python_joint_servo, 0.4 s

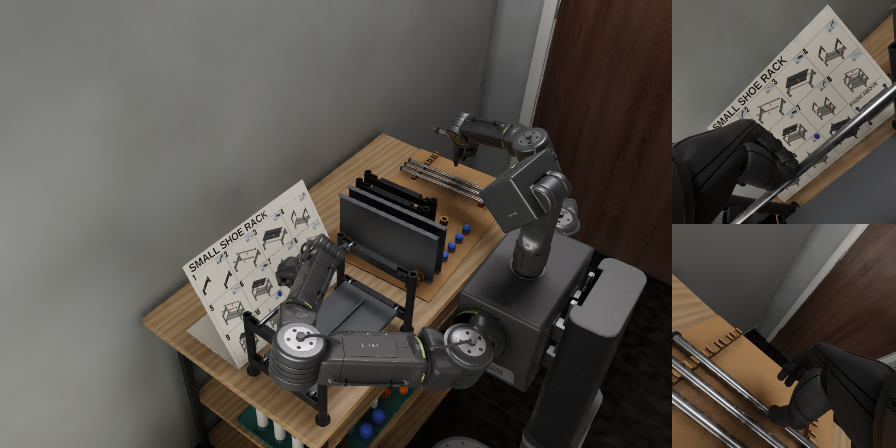R joints 95 63 -122 50 75 -60 87, 518 -666 99, 7 7 -99, 5 -100 -7, 31, tips 9 18 104, 18 61 105, 3 61 105, -8 34 55, -18 33 50. L joints 105 48 -104 118 61 -70 74, 521 143 214, 1 0 -100, -100 5 -1, 0, tips 13 -34 104, 21 -39 104, 5 -40 104, -8 -34 53, -18 -33 48. Torso joints 710. Base. Camera -205 983 1407, 44 -60 -67, -81 -59 0
right.servo_j([1.654, 1.103, -2.128, 0.875, 1.314, -1.043, 1.515])
right.gripper.move(0.031)
right.move_thumb(0.009, 0.018, 0.104)
right.move_index(0.018, 0.061, 0.105)
right.move_middle(0.003, 0.061, 0.105)
right.move_ring(-0.008, 0.034, 0.055)
right.move_little(-0.018, 0.033, 0.050)
left.servo_j([1.829, 0.841, -1.815, 2.062, 1.068, -1.215, 1.298])
left.gripper.move(0.000)
left.move_thumb(0.013, -0.034, 0.104)
left.move_index(0.021, -0.039, 0.104)
left.move_middle(0.005, -0.040, 0.104)
left.move_ring(-0.008, -0.034, 0.053)
left.move_little(-0.018, -0.033, 0.048)
torso.move(0.710)
base.move(0.000, 0.000, 0.000)

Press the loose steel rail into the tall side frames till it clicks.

right.servo_j([1.664, 1.113, -2.129, 0.890, 1.307, -1.047, 1.519])
right.move_ring(-0.008, 0.034, 0.054)
right.move_little(-0.017, 0.033, 0.050)
left.servo_j([1.829, 0.946, -1.794, 2.087, 1.109, -1.174, 1.230])
left.gripper.move(0.021)
left.move_thumb(0.013, -0.021, 0.104)
left.move_index(0.022, -0.056, 0.105)
left.move_middle(0.005, -0.056, 0.105)
left.move_ring(-0.009, -0.034, 0.055)
left.move_little(-0.018, -0.032, 0.050)
